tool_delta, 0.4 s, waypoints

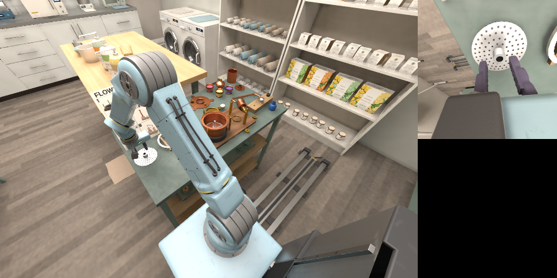R -333 591 441, 0 100 0, 76 0 64, 35. Base. Camera 642, 0 75 66, 100 0 0

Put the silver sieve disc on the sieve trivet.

R495505505500500500500
